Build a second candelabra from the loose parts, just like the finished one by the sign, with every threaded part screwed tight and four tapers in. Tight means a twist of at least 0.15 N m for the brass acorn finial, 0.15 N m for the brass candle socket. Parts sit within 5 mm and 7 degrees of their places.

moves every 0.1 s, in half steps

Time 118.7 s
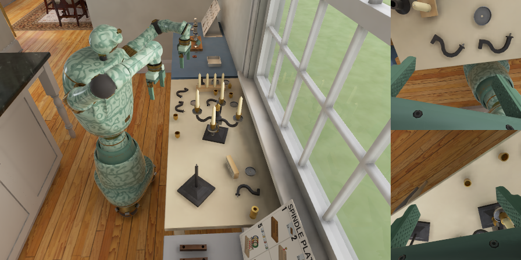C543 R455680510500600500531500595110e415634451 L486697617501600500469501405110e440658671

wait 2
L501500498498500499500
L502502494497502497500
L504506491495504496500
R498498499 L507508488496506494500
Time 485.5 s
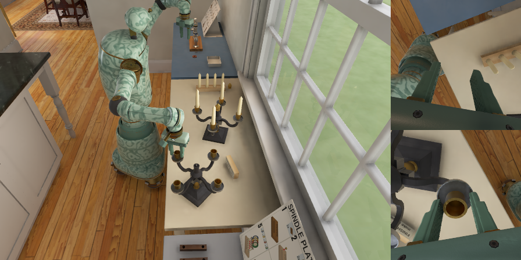C543 R481718441503600498402503521039e417675476 L485679674500600501586500448044e442639730

R502498501497386503500
R499500502497386503500
R499500502497388503500
R498498499497388503500
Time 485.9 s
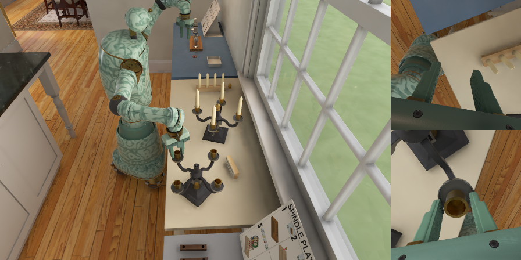C543 R481718441502600498419501442039e417675476 L485678674500600501586500448044e442639730

R498498499497386503500
R498500499497386501500
R500500500497388501500
R500498500497388503500e500502500
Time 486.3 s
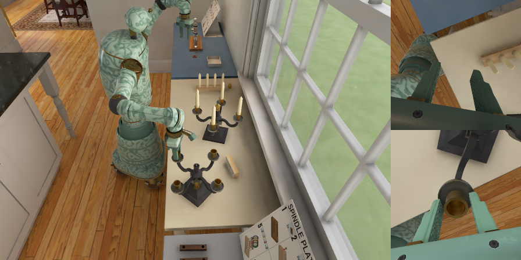C543 R481718441503600498489498401039e417673476 L485678673500600501586500448044e442639730

R500498500497386503500
R500500500497386503500
R497500501497388503500
R497500501497386501500
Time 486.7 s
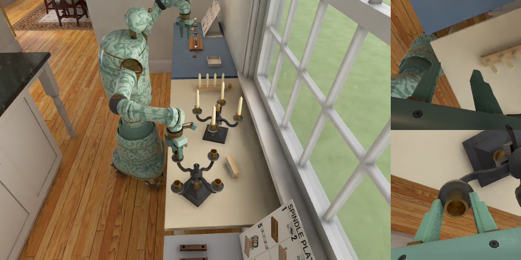C543 R481718441502600498567497426039e417673476 L485679673500600501586500448044e442638730

R498498499497386501500
R498498499497388503500e500502500
R500500500497396503500
R502500501497432501500
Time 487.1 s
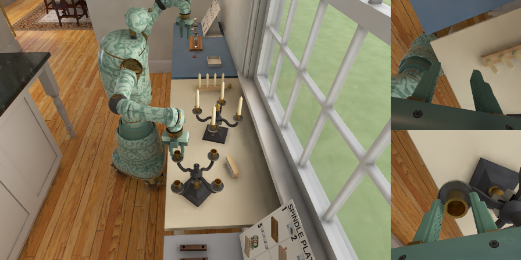C543 R481718441503600498600497494039e417673476 L485679673500600501586500448044e442638730

hold
R497498501
R497500501500500500461
hold
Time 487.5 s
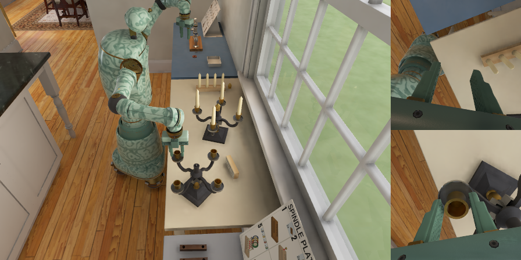C543 R481718441503600498600497499028e416672476 L485679673500600501586500448044e442638730

hold
hold
R500498500500508500500
R500498500503548499500
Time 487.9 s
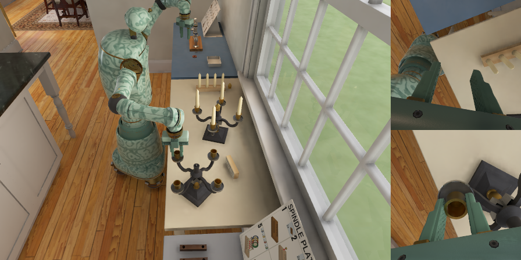C543 R481718441503600498600497492028e416673476 L485679673500600501586500448044e442638730

R498498499503588497500
R498498499503608497500
R498498499503612497500
R500498500503614497500
